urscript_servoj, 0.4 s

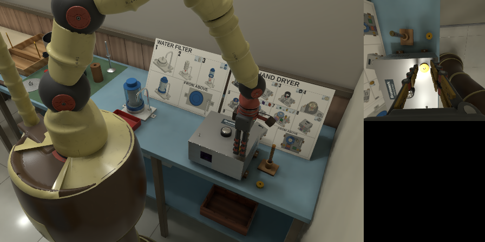R joints 36 22 42 89 2 27 -139, 472 -312 150, 2 0 -100, -98 -20 -2, 36. Torso joints 426. Base. Camera -236 -666 969, 55 50 -67, 66 -75 -2
servoj([0.6236, 0.3851, 0.7262, 1.5457, 0.0331, 0.4687, -2.4257])
rq_move(185)
set_torso([0.426])
set_base([0.000, 0.000, 0.0000])

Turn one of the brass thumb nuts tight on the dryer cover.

servoj([0.6246, 0.3815, 0.7305, 1.5436, 0.0342, 0.4725, -2.9265])
rq_move(222)
set_base([0.000, 0.000, 0.0001])
